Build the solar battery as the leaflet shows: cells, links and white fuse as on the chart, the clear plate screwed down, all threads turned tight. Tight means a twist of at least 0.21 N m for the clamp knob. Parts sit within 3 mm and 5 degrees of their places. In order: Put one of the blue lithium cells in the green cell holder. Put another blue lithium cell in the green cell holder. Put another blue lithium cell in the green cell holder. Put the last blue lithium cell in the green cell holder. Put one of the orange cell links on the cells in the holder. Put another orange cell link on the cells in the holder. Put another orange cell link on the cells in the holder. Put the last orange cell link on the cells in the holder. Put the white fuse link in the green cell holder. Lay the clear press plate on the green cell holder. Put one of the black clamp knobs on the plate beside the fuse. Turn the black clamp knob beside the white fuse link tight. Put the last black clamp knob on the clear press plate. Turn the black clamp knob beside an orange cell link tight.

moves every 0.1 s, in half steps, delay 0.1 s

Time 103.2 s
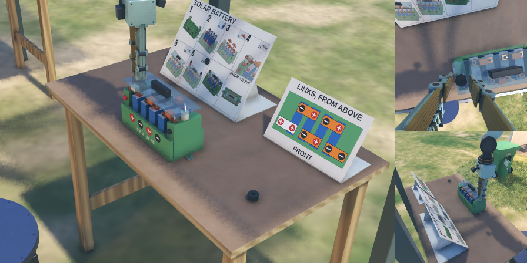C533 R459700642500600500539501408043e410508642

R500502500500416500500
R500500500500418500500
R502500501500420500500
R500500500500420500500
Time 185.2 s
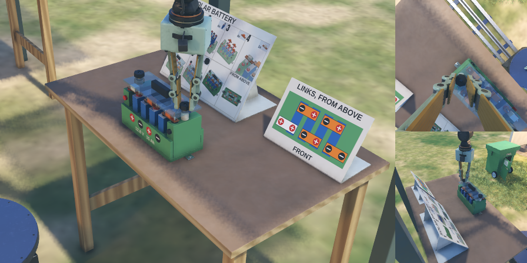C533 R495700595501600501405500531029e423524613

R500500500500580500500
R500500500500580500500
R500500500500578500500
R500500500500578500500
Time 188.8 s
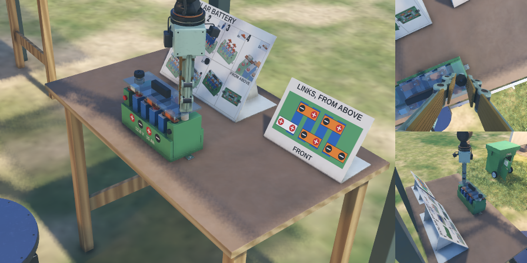C533 R495700595499600500512500401029e423525613

R500498500500518500500
R500498500500528500500
R500498500500522500500
R500498500500512500500
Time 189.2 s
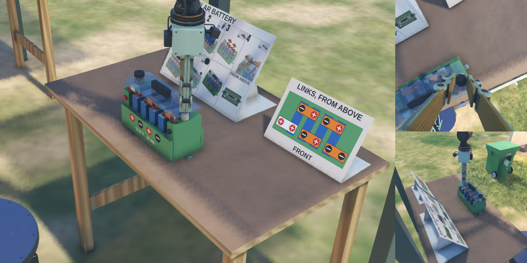C533 R495700595499600500503501400029e423525613

hold
hold
R500498500500506500514
hold
hold
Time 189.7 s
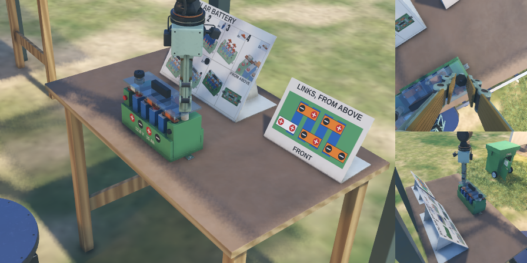C533 R495700595499600500500500400029e423525613

hold
hold
hold
R500496500
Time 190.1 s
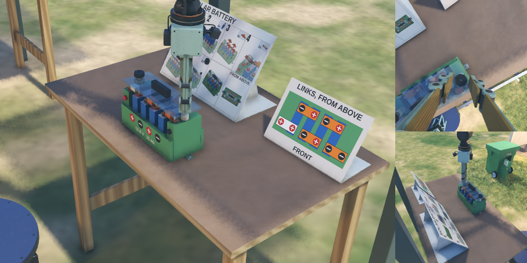C533 R495700595499600500498500400044e423525613

R500484500
R500464500
R500442500
R497426501
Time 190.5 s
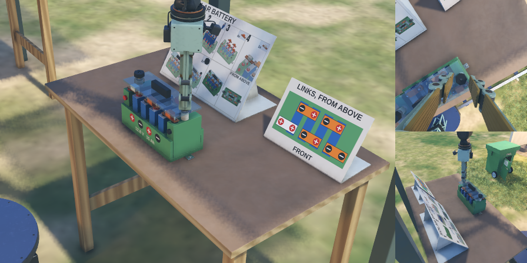C533 R495696595500600500498500400043e421522614

R500414500
R500416500
R500428500
R500448500501500503536
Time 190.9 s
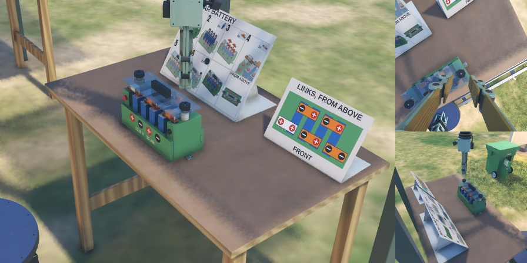C533 R495679596500600500498500400044e412513616

R500468500
R503484499
hold
hold
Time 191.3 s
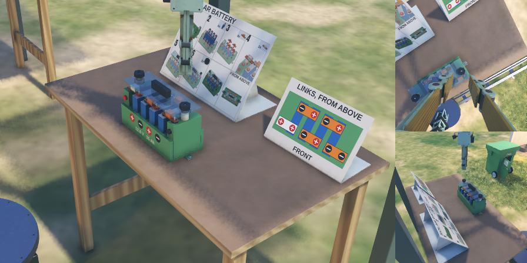C533 R495670596500600501498501400044e408509617

hold
hold
hold
hold
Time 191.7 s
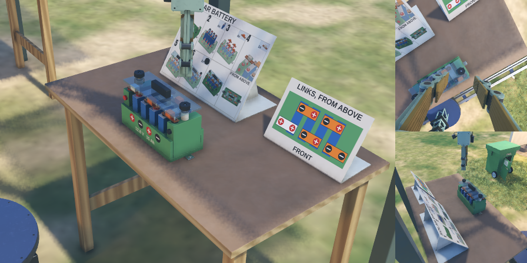C533 R495670595499600501498501400077e409510617

hold
hold
hold
R500502500
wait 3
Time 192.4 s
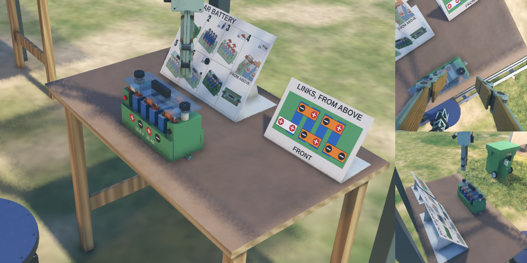C533 R495671595499600501498501400080e409510617

hold
hold
hold
hold
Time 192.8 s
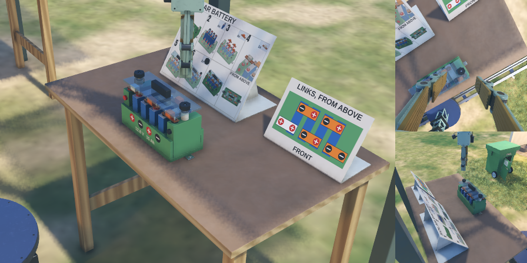C533 R495671595499600501498501400080e409510617

hold
hold
hold
hold
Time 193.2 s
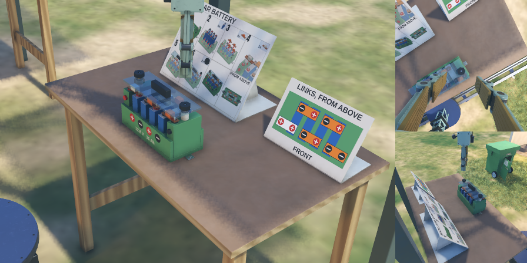C533 R495671595499600501498501400080e409510617

done
